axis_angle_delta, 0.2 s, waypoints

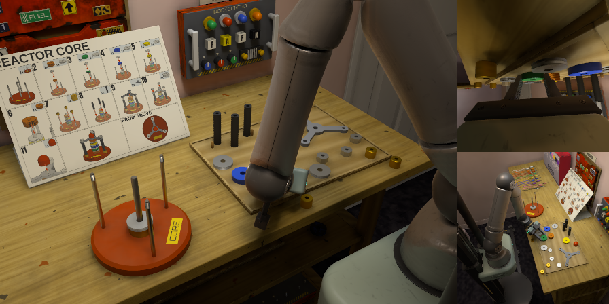R 376 90 885, 54 -62 -57, 75 66 0, 45. Base. Camera -211 582 1479, 70 -42 -58, -51 -86 1

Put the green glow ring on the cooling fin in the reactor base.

position: 0.0 0.0 0.0; gripper: 3.5
base: 0.0 0.0 0.0
